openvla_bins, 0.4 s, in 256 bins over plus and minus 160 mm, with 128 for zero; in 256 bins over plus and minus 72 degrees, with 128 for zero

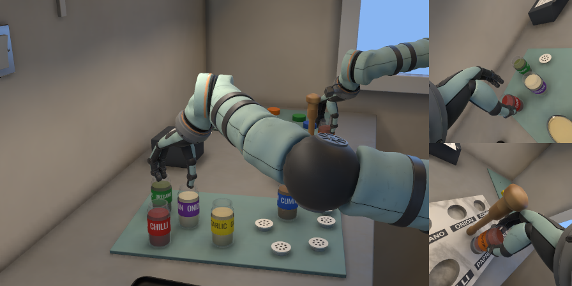R 296 -43 1322, 1 94 35, -34 -33 88, 37, tips 13 14 104, 21 63 105, 5 63 105. L -74 67 955, 1 94 35, 84 18 -51, 55, tips 12 -5 104, 20 -73 106, 5 -73 105. Base. Camera 530, -1 -94 -35

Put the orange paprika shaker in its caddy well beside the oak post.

128 132 128 128 128 128 68 128 128 128 128 128 128 128 128 128 128 128 128 128 128 128 174 128 128 128 128 128 128 128 128 128 128 128 128
